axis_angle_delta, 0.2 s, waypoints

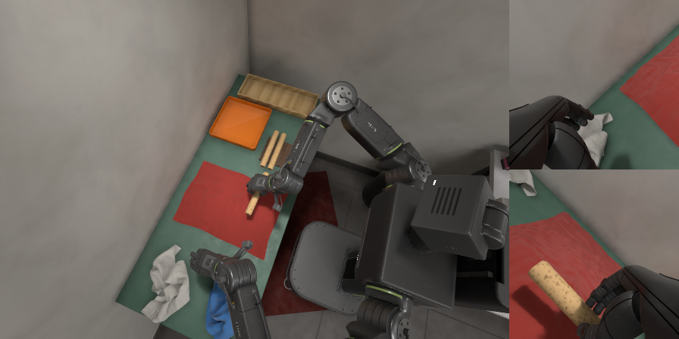R 485 -58 880, 0 0 -100, 100 3 0, 18, tips 13 24 104, 18 55 105, 4 55 105, -10 52 102, -24 51 92. L 522 216 982, 1 1 -100, -100 0 -1, 81, tips 13 10 103, 18 -89 104, 3 -90 105, -11 -90 102, -24 -88 86. Base. Camera 383 213 1783, 15 -36 -92, -93 -36 -1

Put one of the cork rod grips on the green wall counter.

right position: 1.6 6.2 -1.2; rotation: 0.15 -0.22 -0.96 1.9; gripper: 0.4; thumb: 0.0 1.1 -0.3; index: 0.0 -0.7 -0.2; middle: 0.0 -0.2 -0.1; ring: -0.1 -0.2 0.0; little: 0.0 0.1 0.0
left position: 0.0 0.0 0.0; rotation: -0.05 -0.91 -0.41 0.1
base: 0.0 0.0 0.0
